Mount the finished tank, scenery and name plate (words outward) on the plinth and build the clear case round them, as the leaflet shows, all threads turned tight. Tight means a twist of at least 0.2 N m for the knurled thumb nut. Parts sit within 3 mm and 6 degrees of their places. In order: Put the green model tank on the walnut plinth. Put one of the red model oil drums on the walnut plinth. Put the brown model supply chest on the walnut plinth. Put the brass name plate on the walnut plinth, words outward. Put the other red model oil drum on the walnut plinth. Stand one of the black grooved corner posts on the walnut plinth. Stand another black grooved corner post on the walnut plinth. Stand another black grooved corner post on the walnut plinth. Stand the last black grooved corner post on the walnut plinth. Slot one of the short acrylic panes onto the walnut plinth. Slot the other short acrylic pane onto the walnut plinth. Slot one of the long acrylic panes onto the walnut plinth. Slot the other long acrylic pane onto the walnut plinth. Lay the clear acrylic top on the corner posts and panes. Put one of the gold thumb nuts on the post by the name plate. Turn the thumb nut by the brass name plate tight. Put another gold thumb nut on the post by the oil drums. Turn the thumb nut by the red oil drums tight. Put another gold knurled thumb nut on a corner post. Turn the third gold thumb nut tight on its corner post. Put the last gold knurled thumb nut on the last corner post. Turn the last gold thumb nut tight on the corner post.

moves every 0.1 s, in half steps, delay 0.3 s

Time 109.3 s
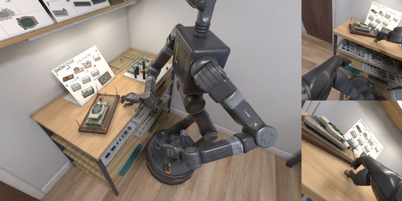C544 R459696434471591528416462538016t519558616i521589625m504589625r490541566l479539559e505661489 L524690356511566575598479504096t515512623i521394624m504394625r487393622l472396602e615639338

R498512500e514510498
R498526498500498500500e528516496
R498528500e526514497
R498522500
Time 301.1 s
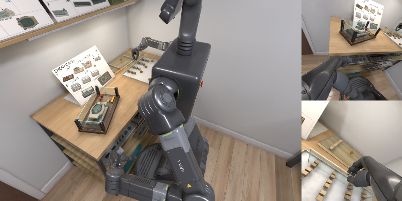C544 R462683574493600503412493547000t515538625i524554626m506554626r490540566l479539559e540626508 L468690338547566558586479454096t515512623i521394624m504394625r487393622l472396602e538639276

Rt503527488i498488495r500500497l501501497
Rt503526488r500500497
Rm498488493r500500497l500500498
Rr500500497l500500498
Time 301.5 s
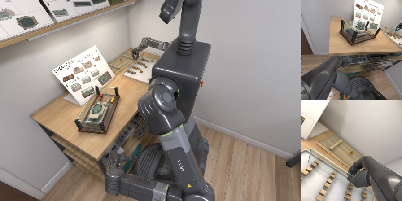C544 R462683574494600503412493547000t515541624i523554625m507554625r490540563l479539557e540626508 L468690338547566558586479454096t515512623i521394624m504394625r487393622l472396602e538639276

hold
Ri496489495r500501497l500501498
Rl502498501
hold
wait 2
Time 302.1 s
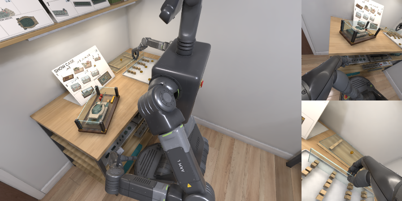C544 R462683574494600503412493547000t515541624i524554625m506554625r490541558l479540553e540626508 L468690338547566558586479454096t515512623i521394624m504394625r487393622l472396602e538639276

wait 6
R498490500
R498482500
R498470500
R498460498e513480510
R498440498
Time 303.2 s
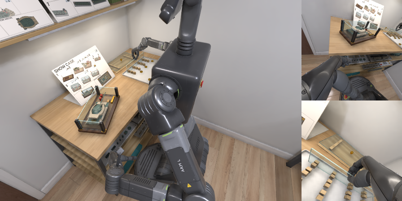C544 R462682574494600503412493547000t515541624i523554625m506554625r491541558l480538554e540626508 L468690338547566558586479454096t515512623i521394624m504394625r487393622l472396602e538639276

R498420498
R498402498
R497392494
R494402470
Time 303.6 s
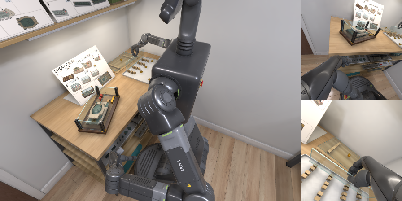C544 R462673574493600503412493547000t515541624i523554625m506554625r491541558l480538554e543622510 L468690338547566558586479454096t515512623i521394624m504394625r487393622l472396602e538639276

R486422439500496498500
R481456412500494498500
R477482394500492500500
R476498386500492500500
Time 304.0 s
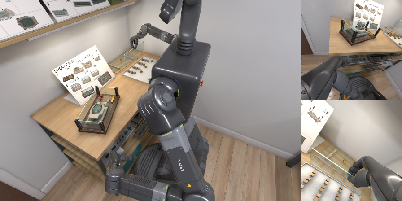C544 R461652568494600503412493547000t515541624i523554625m506554625r491541558l480538554e549615513 L468690338547566558586479454096t515512623i521394624m504394625r487393622l472396602e538639276

R475500384500490500500
R476500386500490500500e516496500
R476500386498492500500
R476498388498492500500
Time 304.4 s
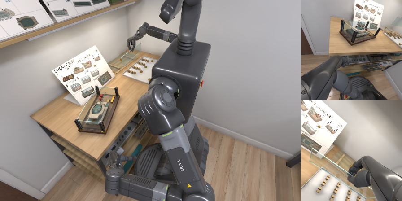C544 R457650550493600504410492543000t515541624i523554625m506554625r491541558l480538554e554614513 L468690338547566558586479454096t515512623i521394624m504394625r487393622l472396602e538639276

R476498386498492500500
R476500386500490500500
R474500388500490500500
R474498386500492500500
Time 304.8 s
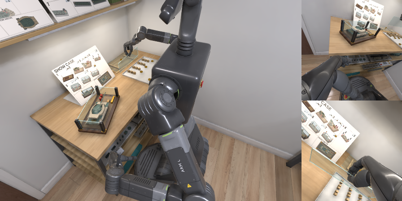C544 R453650527493600503408492537000t515541624i523554625m506554625r491541558l480538554e556614512 L468690338547566558586479454096t515512623i521394624m504394625r487393622l472396602e538639276

R476498386500492498500
R476498388500492498500
R476500390500490500500
R474500388500490500500
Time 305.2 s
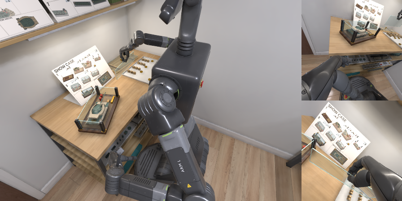C544 R448650501493600503405492531000t515541624i523554625m506554625r491541558l480538554e549621510 L468690338547566558586479454096t515512623i521394624m504394625r487393622l472396602e538639276

R476498388500492500500
R476498388500492500500
R476498388500492500500
R476500388500490500500e422528459
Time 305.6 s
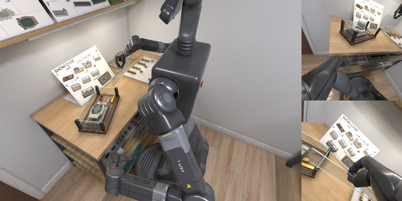C544 R444650482493600503404492526000t515541624i523554625m506554625r491541558l480538554e541627507 L468690338547566558586479454096t515512623i521394624m504394625r487393622l472396602e538639276

R476500390500492500500e422524455
R476500390500492500500e421522449
R478500388498492500500e422522441
R476498388500492500500e422518437
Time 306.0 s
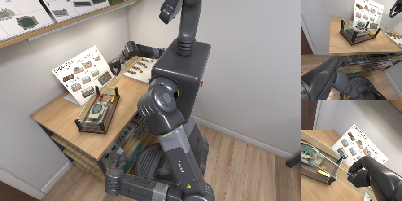C544 R439650456492600503402492520000t515541624i523554625m506554625r491541558l480538554e522635498 L468690338548566558586479454096t515512623i521394624m504394625r487393622l472396602e538639276

R478498390500492500500
R476500390500490500500
R479504396500492500500
R485520429500494500500
